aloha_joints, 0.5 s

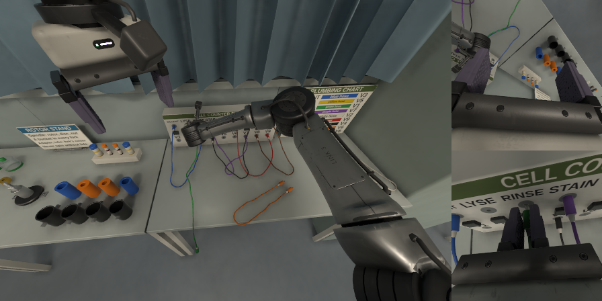R joints 104 32 -125 83 40 -69 -72, 726 -316 161, 71 -51 -49, -58 -81 0, 12. L joints 137 -1 -106 64 139 -98 62, 471 -76 477, 0 0 -100, 0 100 0, 94. Torso joints 256. Base. Camera 220 -51 605, 51 -44 -74, -65 -76 0
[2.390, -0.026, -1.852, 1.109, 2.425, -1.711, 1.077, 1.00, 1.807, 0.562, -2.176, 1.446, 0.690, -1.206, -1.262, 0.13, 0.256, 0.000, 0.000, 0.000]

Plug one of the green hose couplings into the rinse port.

[2.386, -0.035, -1.854, 1.088, 2.420, -1.714, 1.067, 1.00, 1.765, 0.554, -2.127, 1.320, 0.660, -1.145, -1.341, 0.00, 0.258, 0.000, 0.000, 0.000]
